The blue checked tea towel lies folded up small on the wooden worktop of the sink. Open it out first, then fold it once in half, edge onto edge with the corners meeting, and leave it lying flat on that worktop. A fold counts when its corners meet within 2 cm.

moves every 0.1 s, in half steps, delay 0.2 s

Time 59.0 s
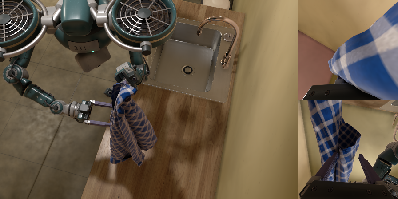C564 R467770363599503486514500599070e363755402 L483689344508436423555567450003e488774417

hold
hold
hold
hold
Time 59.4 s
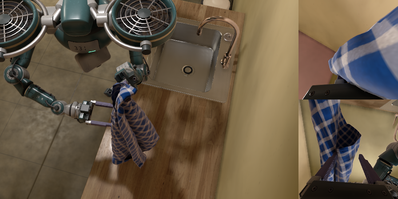C564 R468770363599503486514500599070e364755402 L483689344508436423555567450003e488774417

hold
hold
hold
hold
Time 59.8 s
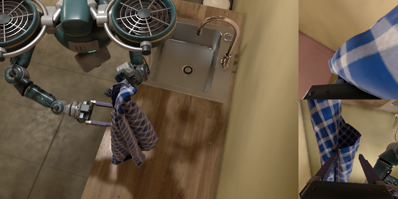C564 R468770363599503486514500599070e364755402 L483689344508436423555567450003e488774417

hold
hold
hold
hold
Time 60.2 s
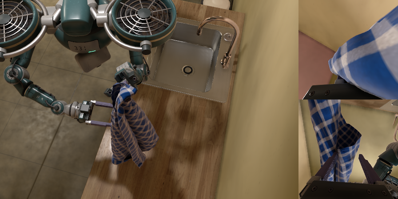C564 R468770363599503486514500599070e363755402 L483689344508436423555567450003e488774417

hold
hold
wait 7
R510500498
R518500498500500500497
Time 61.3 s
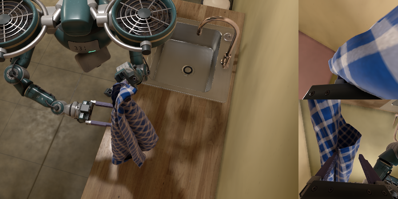C564 R468770363599503486514500599070e364755402 L483689344508436423555567450003e488774417

R516498498
hold
R500500500
hold
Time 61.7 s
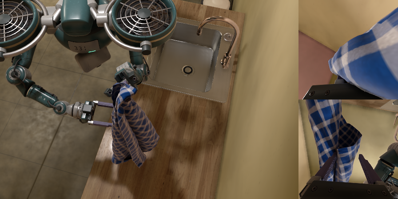C564 R470770362599503486514500599070e366755401 L483689344508436423555567450003e488774417

R500500500500500500497
hold
R500500500500500500497
hold
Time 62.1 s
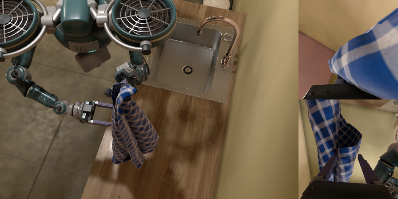C564 R470770362599503486514500599061e366756401 L483689344508436423555567450003e488774417

R500500500500500500497
hold
R500500500500500500497
hold
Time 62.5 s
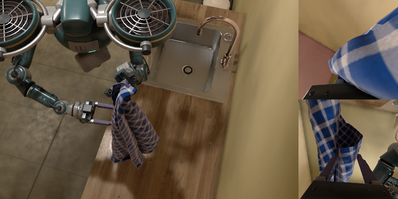C564 R470770362599503486514500599058e366756401 L483689344508436423555567450003e488774417

R500500500500500500497
hold
R500500500500500500497
hold
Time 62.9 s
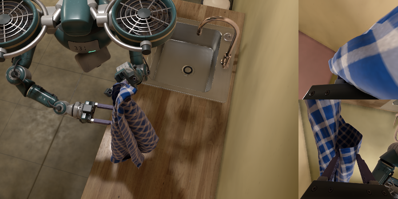C564 R470770363599503486514500599052e366756401 L483689344508436423555567450003e488774417

R500500500500500500497
hold
R500500500500500500497
hold
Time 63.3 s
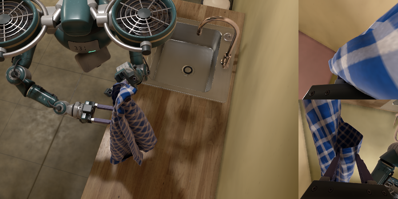C564 R470770363599503486514500599043e366756401 L483689344508436423555567450003e488774417

R500500500500500500497
hold
R500500500500500500497
hold
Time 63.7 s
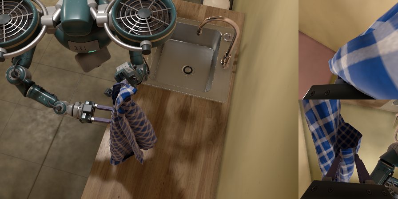C564 R470770363599503486514500599040e366756401 L483689344508436423555567450003e488774417

R500500500500500500497
hold
R500500500500500500497
hold
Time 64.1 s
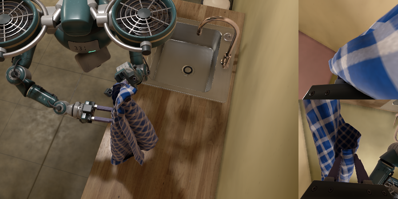C564 R470770363599503486514500599034e366756401 L483689344508436423555567450003e488774417

R500500500500500500497
hold
R500500500500500500497
hold
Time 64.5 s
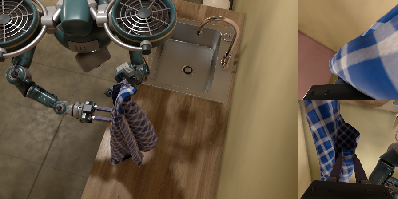C564 R470770363599503486514500599028e366756401 L483689344508436423555567450003e488774417

R500500500500500500497
hold
R500500500500500500497
hold
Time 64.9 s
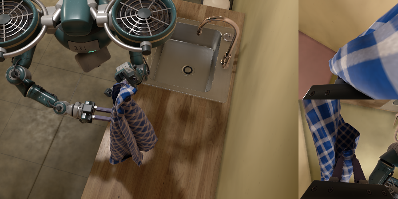C564 R470770363599503486514500599019e366756401 L483689344508436423555567450003e488774417

R500500500500500500497
hold
R500500500500500500497
hold
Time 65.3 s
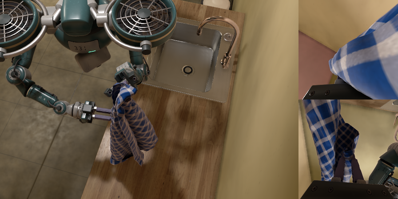C564 R470770363599503486514500599013e366756401 L483689344508436423555567450003e488774417

R500500500500500500497
hold
R500500500500500500497
hold
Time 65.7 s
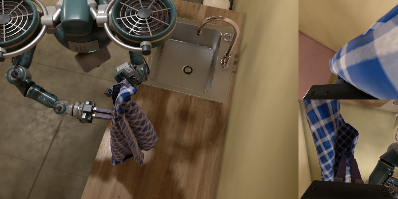C564 R470770363599503486514500599009e366756401 L483689344508436423555567450003e488774417

R500500500500500500497
hold
hold
R500500500500500500507
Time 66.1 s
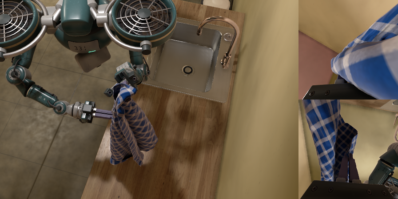C564 R470770363599503486514500599002e366756401 L483689344508436423555567450003e488774417

hold
hold
hold
hold
hold
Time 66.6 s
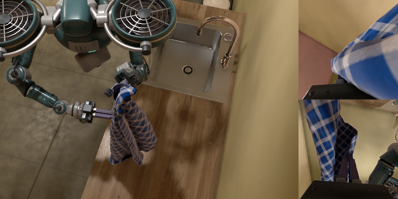C564 R470770363599503486514500599002e366756401 L483689344508436423555567450003e488774417

hold
hold
R494492494500502500500 L510500492502494496500
R488484490500504500500 L520502484504488488500
R480476484498508498500 L532502474506480482500
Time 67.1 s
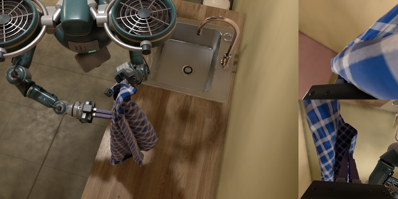C564 R469769362599503485515500599002e365755401 L484689343509437423557566452003e488774417

R474472482498512496500 L538504468508476476500
R470468482498514494500 L542504464510474474500
R470466480498514494500 L546504462510472474500e542474494
R468462478498514494500 L548504458510472472500e538472494
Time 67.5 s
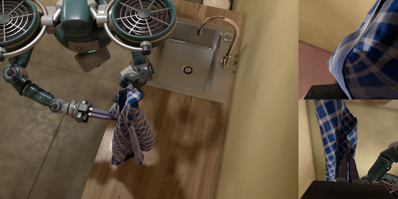C564 R464763359597501477523500597002e361754403 L492689336512439421575558467003e494771415

R466460476496516492500 L550506457510472472500e532472494
R464458476496518490500 L552506453512474472500
R464458476496518488500 L552506453512474472500
R464454472494518486500 L554508453512476470500
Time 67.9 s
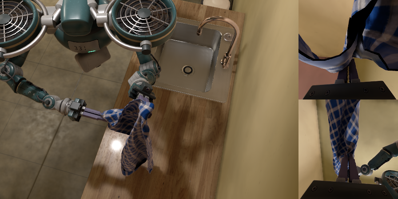C564 R458756354594496467533501595002e355755405 L501690329515442420588545484003e501765414

R464450468494520484500 L552512453514476470500
R466448464492520484500 L546516456516478470500
R468444462492520484500 L542518456520480470500
R472444460492518486500 L538522460522482472500
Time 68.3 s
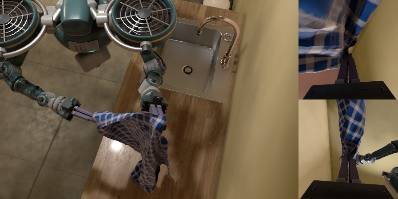C564 R451746348588485456545501589002e353759408 L511692319517446417596527502003e506758413

R474446458494518486500 L536522464524482474500
R474446458492518486500 L532524464524482476500
R476446460492516486500 L532522466526480476500
R474446460492514488500 L532522466528480476500
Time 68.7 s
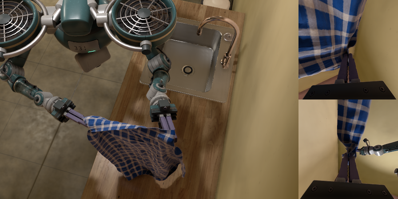C564 R445734339579473445557500582003e356761408 L519697311519458411598504519003e511751413

R474448460492514488500 L532522466528480478500
R476448462492512488500 L532522466528480480500
R476450464492510488500 L530522468528480482500
R478456468492508490500 L528518472524484488500
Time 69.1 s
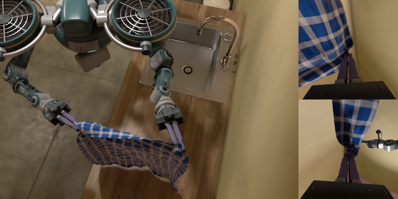C564 R441725332573465441563500578003e360761406 L524701305524470408595486529003e512742411

R480464474494506492500 L526516478520488494500
R482474480496506492500 L522510484514492500500
R486482488496504494500 L520508490508494502500
R490494496498502496507 L514504494504494504500
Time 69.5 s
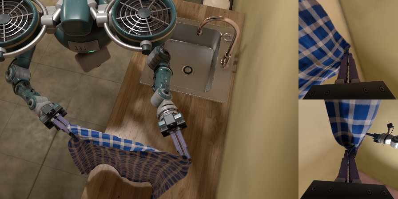C564 R438717326568459439567500575004e363759404 L527704300529481406591475533003e508735409

L512504498
hold
hold
R494502502500498498507
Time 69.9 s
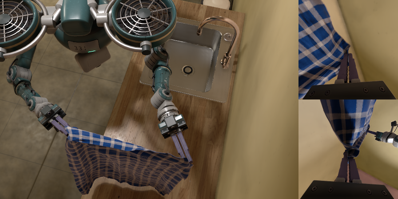C564 R437716326567458439567500574003e364759403 L529705300531483406591475534003e507733408

hold
hold
hold
hold
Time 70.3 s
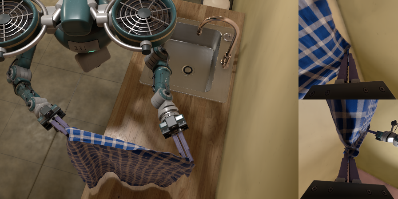C564 R437716325567458439567499574003e364759403 L528705299531483406591475534003e507733408

hold
hold
hold
hold
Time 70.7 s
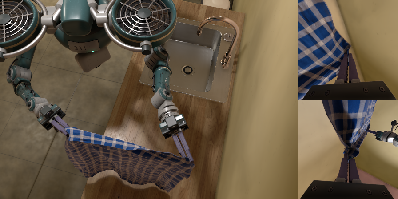C564 R437716325567458439567499574003e364759403 L528705299531483406591475534003e507733408

hold
hold
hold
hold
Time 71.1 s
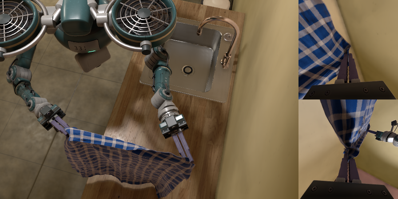C564 R437716325567458439567499574003e364759403 L528705299531483406591475534003e507733408

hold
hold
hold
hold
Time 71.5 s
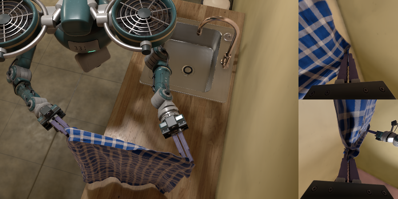C564 R437716325567458439567499574003e364759403 L528705299531483406591475534003e507733408

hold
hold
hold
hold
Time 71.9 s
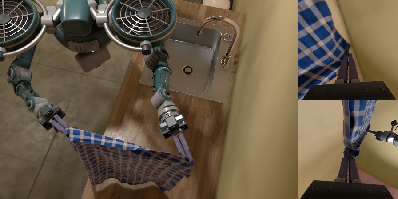C564 R437716325567458439567499574003e364759403 L528705299531483406591475534003e507733408

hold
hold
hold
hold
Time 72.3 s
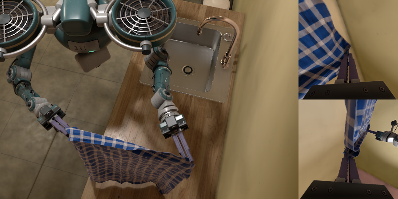C564 R437716325567458439567499574003e364759403 L528705299531483406591475534003e507733408

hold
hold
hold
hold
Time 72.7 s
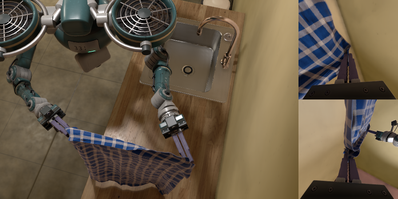C564 R437716325567458439567499574003e364759403 L528705299531483406591475534003e507733408

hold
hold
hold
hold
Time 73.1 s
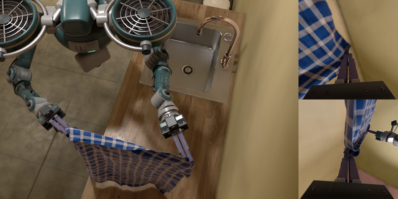C564 R437716325567458439567499574003e364759403 L528705299531483406591475534003e507733408

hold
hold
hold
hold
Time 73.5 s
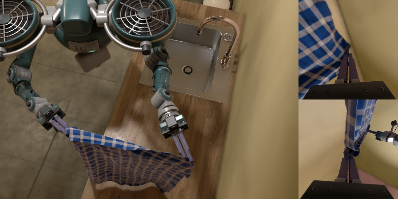C564 R437716325567458439567499574003e364759403 L528705299531483406591475534003e507733408

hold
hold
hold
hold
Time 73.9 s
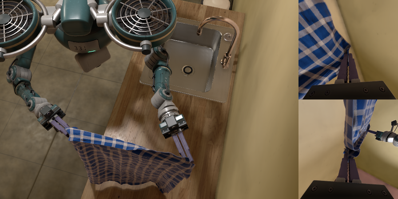C564 R437716325567458439567499574003e364759403 L528705299531483406591475534003e507733408

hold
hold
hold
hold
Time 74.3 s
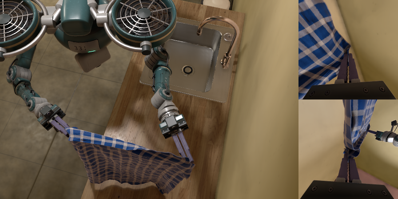C564 R437716325567458439567499574003e364759403 L528705299531483406591475534003e507733408

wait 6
L504500500
R496500504 Le494504498
R500502510498500500500 L508494504
R504502516 L512488508
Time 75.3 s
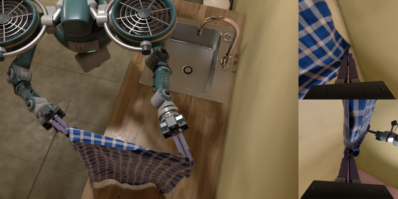C564 R437716326567458439567499574003e364759403 L528705300531483406591475534003e507734408

R506504518 L516482512
R506502520 L518480512
R502502514 L518480512
L518482512
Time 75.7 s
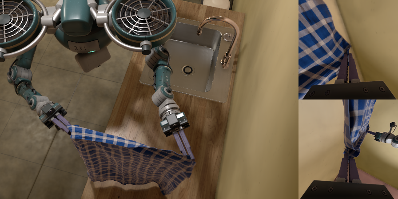C564 R439716328567458439567500574003e364761404 L530702301531483406591475534003e509733409

R496502504 L514488508500498502500
hold
hold
hold
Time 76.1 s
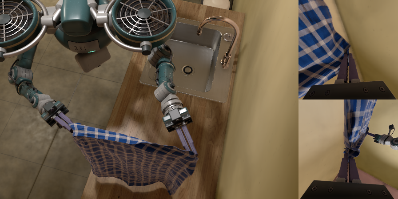C564 R440716329568458440567500574003e365762404 L531699303530483406591475534003e511732410

hold
hold
hold
hold
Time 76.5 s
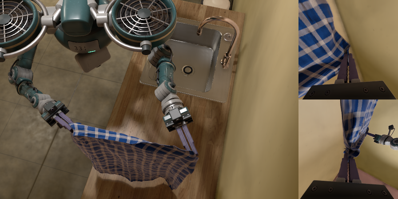C564 R440716329568458440567500574003e365762404 L531699303530483406591475534003e511732410

hold
hold
hold
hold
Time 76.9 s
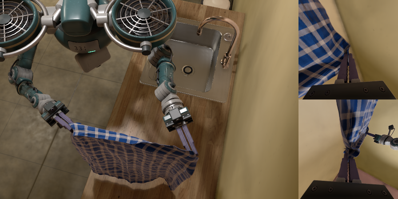C564 R440716329568458440567500574003e365762404 L531699303530483406591475534003e511732410

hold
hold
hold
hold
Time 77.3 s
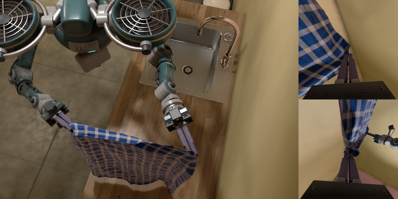C564 R440716329568458440567500574003e365762404 L531699303530483406591475534003e511732410

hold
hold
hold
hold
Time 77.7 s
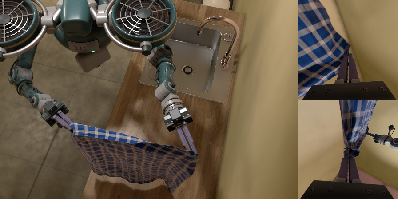C564 R440716329568458440567500574003e365762404 L531699303530483406591475534003e511732410

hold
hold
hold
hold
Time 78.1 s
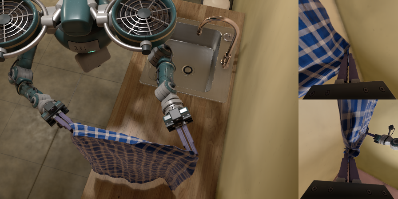C564 R440716329568458440567500574003e365762404 L531699303530483406591475534003e511732410

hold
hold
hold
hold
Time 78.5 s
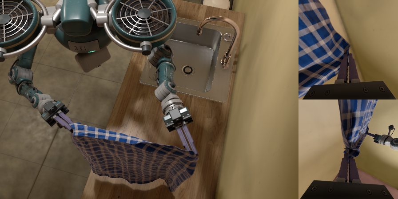C564 R440716329568458440567500574003e365762404 L531699303530483406591475534003e511732410

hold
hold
R496514510500498500500 L512510508496498502500
R498526518502496500500 L514524516492498500500
R502542532502492500500 L518542530486496498500
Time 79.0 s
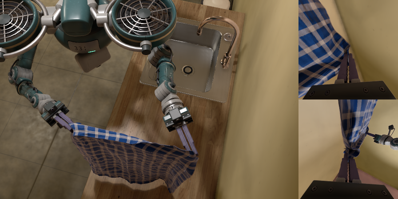C564 R440717330568458440566500575003e364762405 L531699303530482406591475534003e511733410

R506554544502488502500 L520552540482496496500
R511572556504482504500 L527568554482496498500
R513584566506480508500 L529578564486498498500
R515590570508480512500 L531586570494496500500
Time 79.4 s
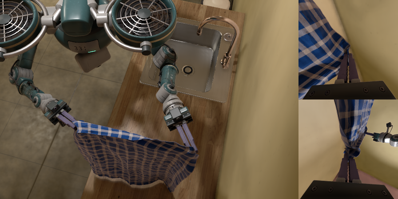C564 R442725336572460443562500578003e361767409 L533708309529473408590475536003e518748417

R517594576510480514500 L533590572502496502500
R517594576510480516500 L533586572508496504500
R517596576510482518500 L533588574514496504500
R517594576510484518500 L531588574518494504500
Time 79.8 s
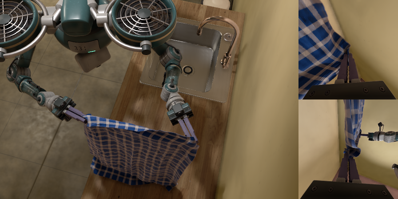C564 R445742349581469450552499585003e355771415 L537725323529471409590475536003e526761432

R517592576510486518500 L531588572520494504500
R517594576510488520500 L531588572520496502500
R515594576508488520500 L529588570520496502500
R517594576508488520500 L527588570520496502500
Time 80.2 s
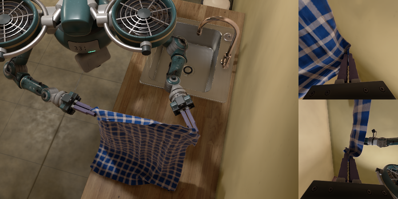C564 R450762365589485457543500590003e350773421 L542746339530486406590471533003e533762450

R517594576508488520500 L527588572522496504500
R517592574508488520500 L527586572522496504500
R517592576508488520500 L527588572522498504500
R517594576508488522500 L527590572520498502500
